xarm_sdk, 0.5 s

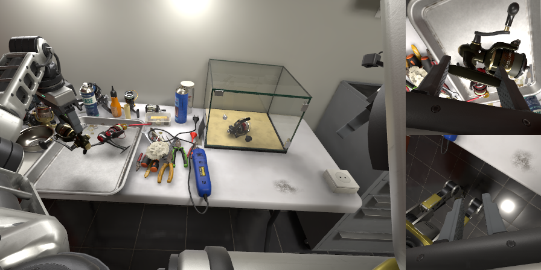R 411 -208 333, 4 43 -90, 66 -69 -29, 26. L 540 487 200, 9 -8 -99, 55 84 -2, 63. Camera 36 144 579, 79 -7 -61, -1 -100 10
right.set_servo_cartesian([410.8, -207.6, 332.7, -162.0, -18.2, 38.1])
right.set_gripper_position(201)
left.set_servo_cartesian([539.5, 487.4, 200.1, -178.6, 6.8, 146.8])
left.set_gripper_position(484)

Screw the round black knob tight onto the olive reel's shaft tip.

right.set_servo_cartesian([410.5, -207.9, 332.8, -162.0, -18.2, 38.1])
left.set_servo_cartesian([537.5, 521.5, 124.8, -179.4, 11.3, 150.2])
left.set_gripper_position(409)
